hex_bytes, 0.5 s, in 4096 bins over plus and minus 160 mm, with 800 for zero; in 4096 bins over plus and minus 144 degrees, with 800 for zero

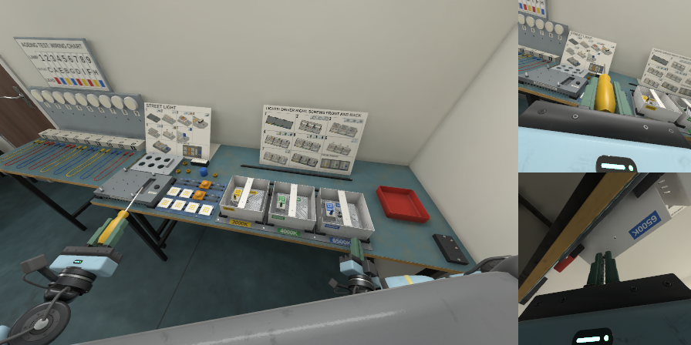R 338 586 284, 31 4 95, -82 -50 28, 5. L -387 416 255, 4 -1 100, 100 0 -4, 26. Base. Head -8 42. Camera 638, 0 67 74, 100 0 0

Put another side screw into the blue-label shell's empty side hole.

8CE8BE7EF7AE80B7C9FF2800800800800800800FEE800800800800800
